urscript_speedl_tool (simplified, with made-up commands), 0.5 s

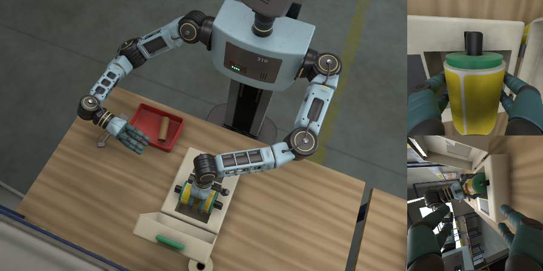R -192 1104 472, 82 32 -48, -23 94 24, 85, tips 18 -51 131, 19 50 131, -19 50 131, -19 -51 131. L 8 1203 315, -7 99 -15, -37 -17 -91, 74, tips 18 44 131, 19 -46 131, -19 -46 131, -19 45 131. Base. Camera 1315, 2 91 42, 100 -2 0

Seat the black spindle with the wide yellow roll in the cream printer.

right: speedl(in_tool([0.000, 0.000, 0.000, 0.00, 0.00, 0.00]), a=5)
right: rq_move(61)
right: set_thumb([0.000, 0.000, 0.000])
right: set_index([0.000, 0.000, 0.000])
right: set_middle([0.000, 0.000, 0.000])
right: set_ring([0.000, 0.000, 0.000])
left: speedl(in_tool([0.000, -0.009, 0.054, 0.00, 0.00, 0.00]), a=5)
left: rq_move(119)
left: set_thumb([0.000, 0.000, 0.000])
left: set_index([0.000, 0.000, 0.000])
left: set_middle([0.000, 0.000, 0.000])
left: set_ring([0.000, 0.000, 0.000])
set_base([0.000, 0.000, 0.000])
